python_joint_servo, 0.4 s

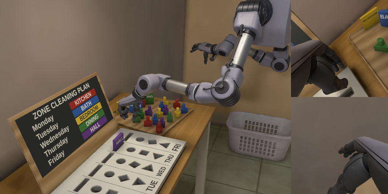R joints -13 18 128 155 49 -160, 482 -303 211, 52 -44 -73, 82 1 57, 96, tips 15 -12 123, 26 105 124, 5 106 125, -16 106 122, -40 102 103. L joints -8 41 100 34 -52 11, 463 481 101, 3 -1 -100, -100 -4 -3, 25, tips 15 -27 124, 22 -67 126, 5 -67 125, -11 -40 66, -27 -37 59. Torso joints 569. Base. Camera -326 1542 745, 51 -77 -38, -83 -55 0
right.servo_j([-0.233, 0.320, 2.239, 2.703, 0.860, -2.800])
right.gripper.move(0.096)
right.move_thumb(0.015, -0.012, 0.123)
right.move_index(0.026, 0.105, 0.124)
right.move_middle(0.005, 0.106, 0.125)
right.move_ring(-0.016, 0.106, 0.122)
right.move_little(-0.040, 0.102, 0.103)
left.servo_j([-0.132, 0.710, 1.746, 0.589, -0.905, 0.195])
left.gripper.move(0.025)
left.move_thumb(0.015, -0.027, 0.124)
left.move_index(0.022, -0.067, 0.126)
left.move_middle(0.005, -0.067, 0.125)
left.move_ring(-0.011, -0.040, 0.066)
left.move_little(-0.027, -0.037, 0.059)
torso.move(0.569)
base.move(0.000, 0.000, 0.000)

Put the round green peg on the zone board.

right.servo_j([-0.234, 0.322, 2.239, 2.705, 0.860, -2.798])
left.servo_j([0.017, 0.418, 1.780, 0.429, -1.124, 0.000])
left.move_index(0.023, -0.067, 0.126)
left.move_little(-0.027, -0.037, 0.060)
